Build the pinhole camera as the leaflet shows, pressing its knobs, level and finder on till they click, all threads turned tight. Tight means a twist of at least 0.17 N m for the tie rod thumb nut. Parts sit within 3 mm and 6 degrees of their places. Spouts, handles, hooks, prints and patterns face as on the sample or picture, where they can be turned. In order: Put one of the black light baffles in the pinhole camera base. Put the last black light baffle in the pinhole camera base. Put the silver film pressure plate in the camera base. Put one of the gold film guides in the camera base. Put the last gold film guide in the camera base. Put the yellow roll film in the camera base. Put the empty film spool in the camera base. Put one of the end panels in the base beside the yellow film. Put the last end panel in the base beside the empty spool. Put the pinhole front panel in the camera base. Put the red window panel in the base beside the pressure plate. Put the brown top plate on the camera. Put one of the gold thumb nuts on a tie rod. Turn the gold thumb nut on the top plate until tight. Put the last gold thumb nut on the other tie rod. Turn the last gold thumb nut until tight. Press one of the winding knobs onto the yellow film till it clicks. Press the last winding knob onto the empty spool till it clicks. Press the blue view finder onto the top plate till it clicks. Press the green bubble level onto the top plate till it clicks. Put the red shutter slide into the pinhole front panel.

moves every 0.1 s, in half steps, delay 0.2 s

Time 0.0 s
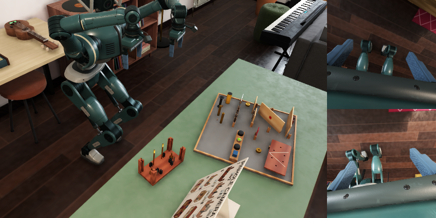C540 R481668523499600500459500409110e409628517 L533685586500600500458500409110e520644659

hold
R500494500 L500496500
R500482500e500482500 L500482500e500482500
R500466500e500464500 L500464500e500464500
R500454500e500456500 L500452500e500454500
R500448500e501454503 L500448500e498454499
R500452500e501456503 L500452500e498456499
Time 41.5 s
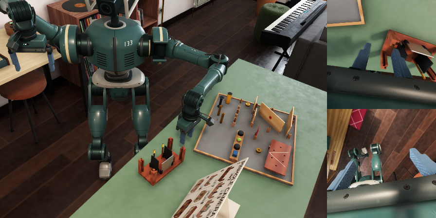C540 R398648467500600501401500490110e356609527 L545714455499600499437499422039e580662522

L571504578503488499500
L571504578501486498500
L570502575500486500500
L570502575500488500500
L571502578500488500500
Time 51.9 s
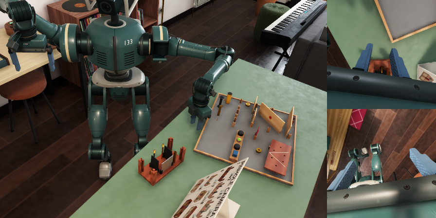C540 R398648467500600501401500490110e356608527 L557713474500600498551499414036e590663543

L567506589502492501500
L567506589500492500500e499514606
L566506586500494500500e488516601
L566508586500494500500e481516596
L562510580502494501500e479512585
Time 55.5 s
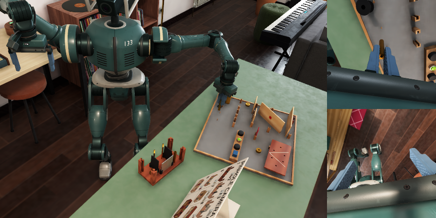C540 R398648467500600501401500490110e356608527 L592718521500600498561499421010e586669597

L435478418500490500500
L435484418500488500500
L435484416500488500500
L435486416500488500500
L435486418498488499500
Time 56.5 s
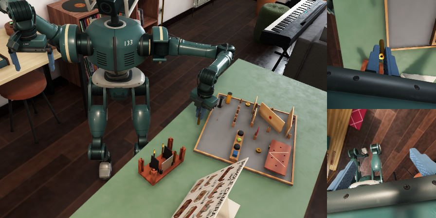C540 R398648467500600501401500490110e356608527 L558706477499600500576500435010e591663547

L435484418500488500500
L435484418500488500500
L435486418498488499500
L435486418498488499500
L435486418500488500500
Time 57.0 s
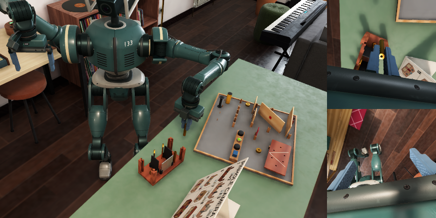C540 R398648467500600501401500490110e357609527 L540702455500600500583500445010e579658522

L435486418499488502500
L434492420497488501500
L438508422498488499500
L444530426498492499500
L460556446498494499500
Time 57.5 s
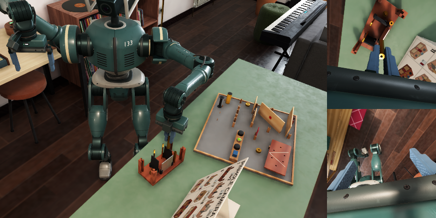C540 R398648467500600501401500490110e356609527 L522699433499600500589501455010e559655501

L478572469
L494570489
L499558497
L502542501
L502526501
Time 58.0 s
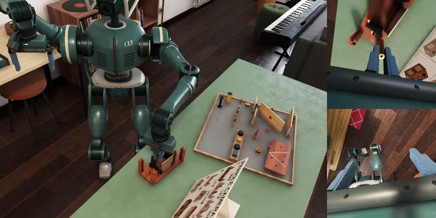C540 R398648467500600501401500490110e356609527 L514714423499600499591500458010e544662493

L502512501
L500504500
L500500500
hold
hold
L500502500
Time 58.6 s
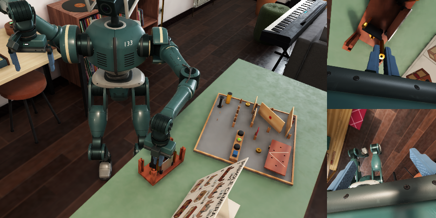C540 R398648467500600501401500490110e356609527 L514719423499600499591500458010e544665493

L500506500
L500508500
L500510500
L500512500
L500512500
L500512500
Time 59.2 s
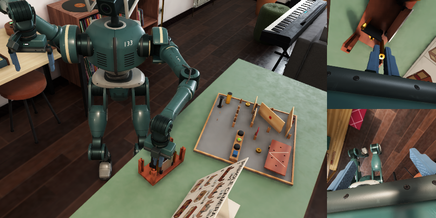C540 R398648467500600501401500490110e356609527 L514721423499600499591500458010e544666493

L500512500
L500510500
L500510500
L500510500
L500512500
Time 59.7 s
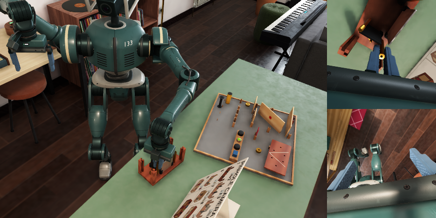C540 R398648467500600501401500490110e356609527 L514724423499600499591500458010e544667493

L500512500
L500512500
L500510500
L500510500
hold
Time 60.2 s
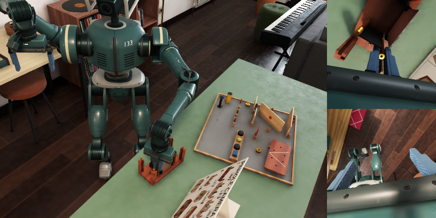C540 R398648467500600501401500490110e356609527 L514728423499600499591500458010e544669493

hold
hold
L500502500500500500510
L500502500500500500508
hold
hold
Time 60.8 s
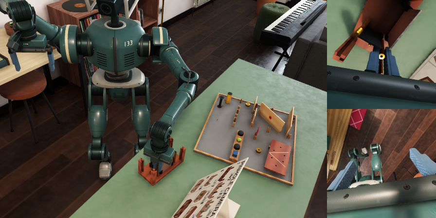C540 R398648467500600501401500490110e356609527 L514729423499600499591500458016e544669493

L500500500
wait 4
L500486500
L500468500
L499444502
L504428506
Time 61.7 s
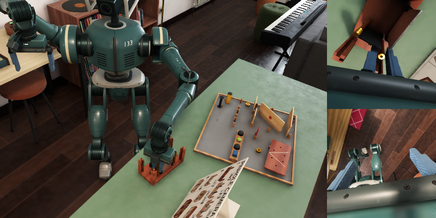C540 R398648467500600501401500490110e356609527 L514728423499600499591500458018e544669493

L516416520
L529416538500500500531
L545432558
L556454574
L562478580
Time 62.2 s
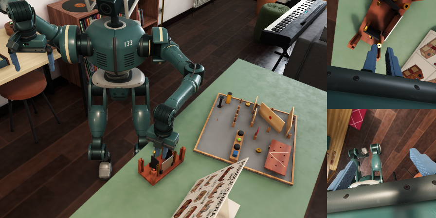C540 R398648467500600501401500490110e356609527 L517709427499600499591500458023e550660496

L565494584e582496567
L564506586502498501500e577502574
L566512586e572506581
L566514584
L566512584
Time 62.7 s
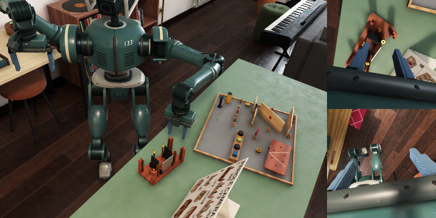C540 R398648467500600501401500490110e356608527 L534702449500600498591500459049e573657514

L566514586
L566512586
L565512584
L565512584502498501500
L566512584
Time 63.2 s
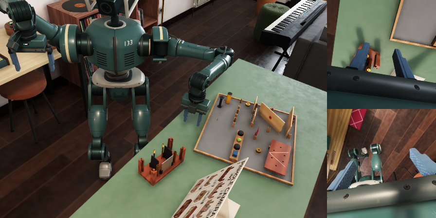C540 R398648467500600501401500490110e356608527 L552706472499600498591500459049e588661538

L566510584
L564510586
L564512586501498498500
L565512584
L565510584e481516596
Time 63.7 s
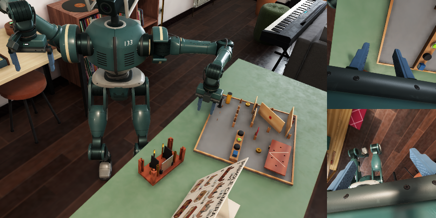C540 R398648467500600501401500490110e356608527 L569709495499600498592500460049e593665567

L565510584e477516590
L565512584e472514588
L565512584e468514582
L564510586e464514574
L564510586502498501500e464512565
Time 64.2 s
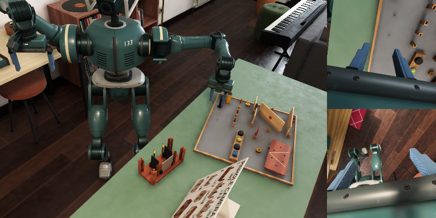C540 R398648467500600501401500490110e356608527 L587712518500600498592499460049e588669593

L562512585
L560516580
L555516571
L543518557
L533518544e482508523
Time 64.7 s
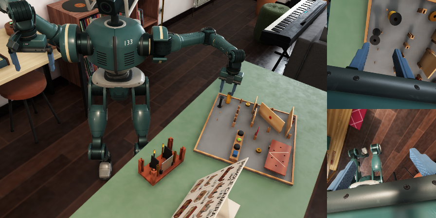C540 R398648467500600501401500490110e356608527 L604715540500600499592500461049e578671611

L521518528
L510516513
L505510504
hold
hold
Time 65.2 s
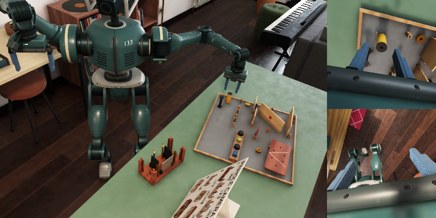C540 R398648467500600501401500490110e356608527 L612720551500600499592500461049e573672616

L498500499
L498502499500500500488
L500512500
L500522500
L500528500
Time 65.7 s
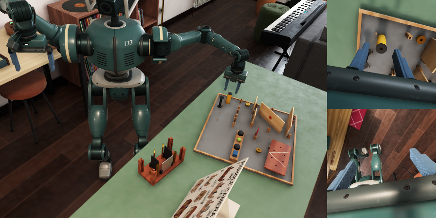C540 R398648467500600501401500490110e356608527 L612721551500600499592500461044e573672616

L500532500
L500526500
L500516500e497512503
L500508500e497512503
Le500502500
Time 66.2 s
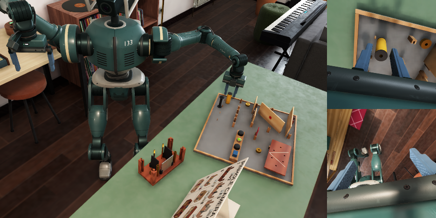C540 R398648467500600501401500490110e356608527 L612728551500600499592500461037e573673616

hold
L500500500500500500483
hold
hold
hold
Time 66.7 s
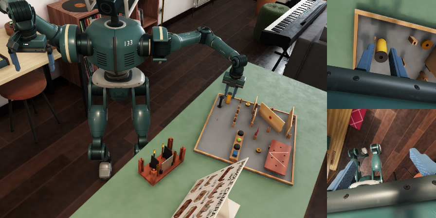C540 R398648467500600501401500490110e356608527 L612729551500600499592500461027e573674616

hold
L500500500500500500496
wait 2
L498484499
L499466497
L496444494
L492424488
L480412474e514466487
